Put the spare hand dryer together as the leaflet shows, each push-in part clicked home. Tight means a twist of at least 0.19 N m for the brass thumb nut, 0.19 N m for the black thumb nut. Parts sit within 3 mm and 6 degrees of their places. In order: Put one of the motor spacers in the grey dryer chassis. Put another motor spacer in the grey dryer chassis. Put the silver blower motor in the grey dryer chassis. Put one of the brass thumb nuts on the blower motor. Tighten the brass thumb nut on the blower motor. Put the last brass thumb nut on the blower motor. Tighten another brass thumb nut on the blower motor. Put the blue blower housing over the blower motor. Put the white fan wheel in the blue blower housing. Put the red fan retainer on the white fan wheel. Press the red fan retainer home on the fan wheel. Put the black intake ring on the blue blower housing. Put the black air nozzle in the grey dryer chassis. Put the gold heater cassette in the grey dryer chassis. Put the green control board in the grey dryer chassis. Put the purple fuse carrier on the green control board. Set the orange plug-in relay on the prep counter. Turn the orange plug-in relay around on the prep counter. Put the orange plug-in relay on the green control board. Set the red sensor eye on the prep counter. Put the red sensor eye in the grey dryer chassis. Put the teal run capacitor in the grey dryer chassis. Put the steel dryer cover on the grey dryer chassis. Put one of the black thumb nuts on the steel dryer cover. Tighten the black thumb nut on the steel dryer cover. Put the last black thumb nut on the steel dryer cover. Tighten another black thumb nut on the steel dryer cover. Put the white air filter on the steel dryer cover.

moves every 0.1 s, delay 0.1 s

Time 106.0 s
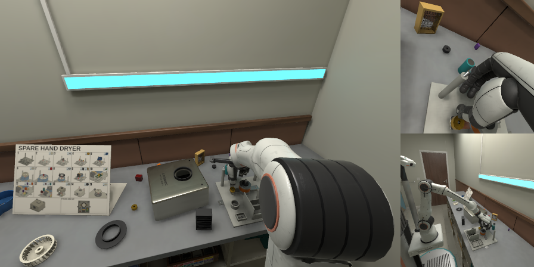C528 R541651407500600500521500598025t521546676i534592678m509592678r486557594l469556585e532541282

R507496496
R507491495t496490502
R502488490t498491502
R495487484
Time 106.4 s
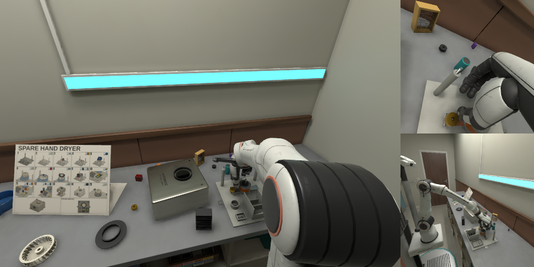C528 R544649406500600500521500598030t517540677i534592678m509592678r486557594l469556585e532541280

R490492482t503495501
R488498482t505498500
R493500489t503504499
Rt502505499
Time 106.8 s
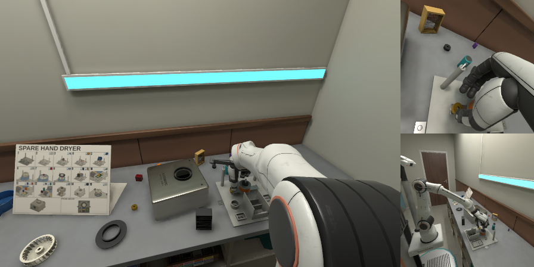C528 R540647399500600501521499598034t520536677i534592678m509592678r486557594l469556585e531540272

R500499500
hold
R500500499
R498504497
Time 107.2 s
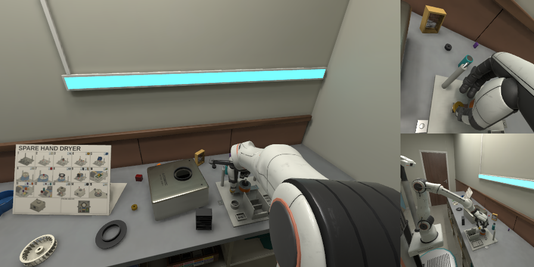C528 R540647398500600500521500598030t521540677i534592678m509592678r486557594l469556585e531540271

R497508496
R498511499
R499511503t500501500
R497507505
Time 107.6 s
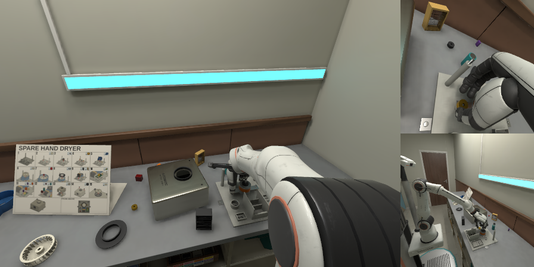C528 R539650398500600500521500598033t521538677i534592678m509592678r486557594l469556585e531540272

R496503505t501505499
R496500506t501507499
R496499506t502509499
R496499507t501510498
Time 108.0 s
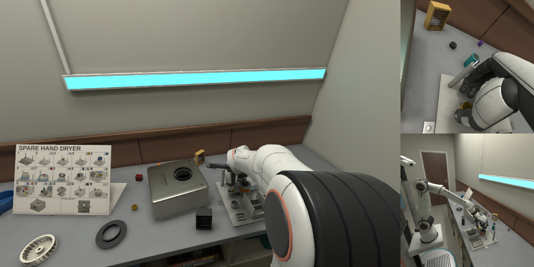C528 R537652400500600500521500598035t522535678i534592678m509592678r486557594l469556585e531540275

R498499507t500510498
R500499508t500511498
R501498507t498508498
R502498507
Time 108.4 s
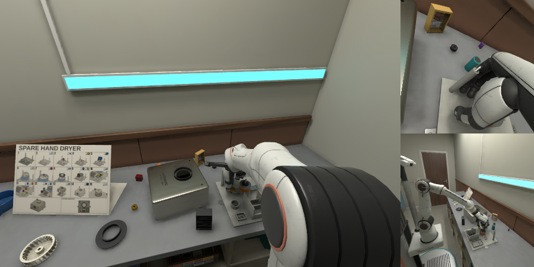C528 R536652403500600500521500598028t525543676i534592678m509592678r486557594l469556585e531540277

R503500506t496503499
R504500506t496500500
R505499505t495498501
R506499503t496497501
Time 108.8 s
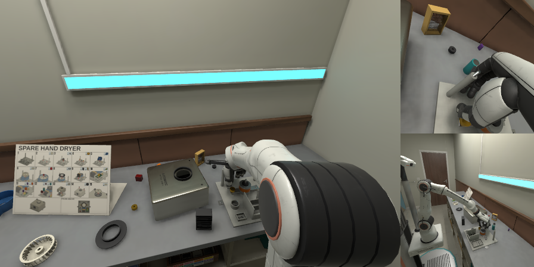C528 R537652406500600500521500598023t522547675i534592678m509592678r486557594l469556585e531541280

R506499502t496496501
R507500502t496495501
R508500501t495494501
R507500499t496494501
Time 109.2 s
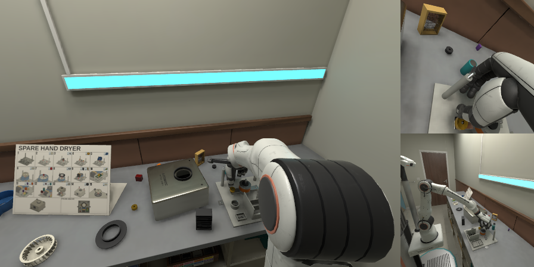C528 R540651407500600500521500598025t522545676i534592678m509592678r486557594l469556585e532541281

R507500498t496493501
R508501496
R508500495t496492501
R507496496t497491501
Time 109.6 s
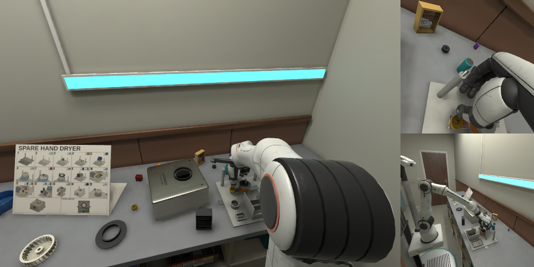C528 R543651407500600500521500598025t520545676i534592678m509592678r486557594l469556585e532541281

R506492495t498490501
R501488490t499491501
R495487484
R489492481t502494501
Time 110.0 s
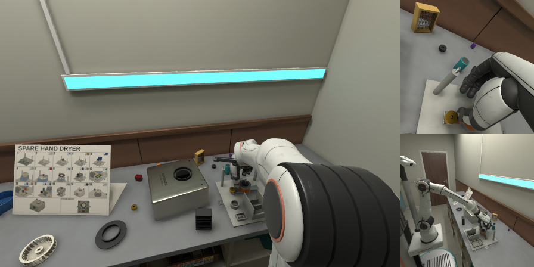C528 R544647404500600500521500598030t517541676i534592678m509592678r486557594l469556585e532541278

R488498482t503499500
R493500489t503504500
Rt502505500
Rt501504500
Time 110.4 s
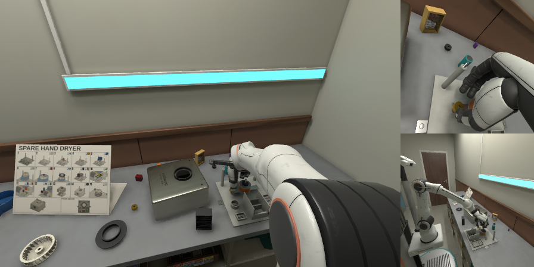C528 R540647399500600501521499598032t521538677i534592678m509592678r486557594l469556585e531540271

R500499500
R500499499500499500500t500502500i500499500m500499500
R500499498500495500500t500507498i499498499m500497499r500500499l501500499
R499499497500491500500t500501500i500499500m500499500r500500501l501500500
